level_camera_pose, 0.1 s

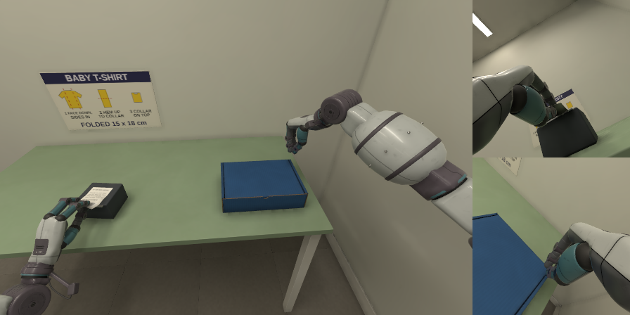R 221 425 670, -3 100 7, -42 -8 91, 0, tips 20 50 152, 30 64 155, 5 63 154. L -493 512 448, 4 20 98, -1 98 -20, 0, tips 22 -55 151, 30 -71 153, 6 -72 154. Base. Head -5 35. Camera 1381, 0 57 82, 100 0 0
R555606417497600507458492591000t500500500i500500500m500500500 L377628362504520598499598480000t500500500i500500500m500500500 B500500500 E500500

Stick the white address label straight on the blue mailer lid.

Rt502501500i500498499 L377627363504523597499597478000t501497499i500503499m500502499
